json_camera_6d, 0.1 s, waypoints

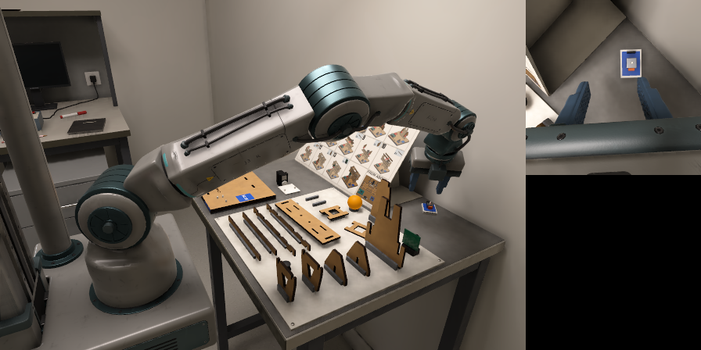R 426 32 901, 10 66 74, 97 10 -21, 56. Base. Camera 1370, -1 -90 -43
{"arm": {"position": [0.426, 0.032, 0.901], "rotation": [0.212, -0.742, 0.636, 0.972, 0.095, -0.213], "gripper": 0.056}, "base": [0.000, 0.000, 0.000]}

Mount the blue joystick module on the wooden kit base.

{"arm": {"position": [0.457, 0.051, 0.919], "rotation": [0.201, -0.744, 0.637, 0.975, 0.086, -0.207], "gripper": 0.057}, "base": [0.000, 0.000, 0.000]}
